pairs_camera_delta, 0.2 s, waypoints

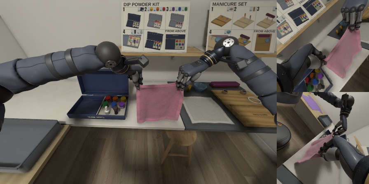R 211 -21 467, -17 74 65, -96 2 -28, 0, tips 13 40 125, 23 48 124, 7 52 127, -10 43 56, -22 42 51. L 2 -29 471, 18 74 65, -40 65 -64, 0, tips 15 -40 125, 24 -49 125, 6 -51 126, -10 -43 56, -22 -42 51. Base. Head -4 36. Camera 499, 0 -81 -59

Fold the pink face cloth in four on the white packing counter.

R: position x=+1 y=-5 z=+33 rotation rx=+0.1 ry=+0.1 rz=+0.0 thumb thumb_x=+9 thumb_y=+46 thumb_z=-29 index index_x=-6 index_y=-18 index_z=-11 middle middle_x=-4 middle_y=-26 middle_z=-17 ring ring_x=+0 ring_y=+0 ring_z=+0 little little_x=+0 little_y=+0 little_z=+0 | L: position x=+1 y=-4 z=+34 rotation rx=+1.0 ry=-0.3 rz=+0.4 thumb thumb_x=+7 thumb_y=-47 thumb_z=-29 index index_x=-8 index_y=+24 index_z=-13 middle middle_x=-3 middle_y=+23 middle_z=-16 ring ring_x=+0 ring_y=+0 ring_z=+0 little little_x=+0 little_y=+0 little_z=+0 | base forward=+0 left=+0 turn_left=+0.0
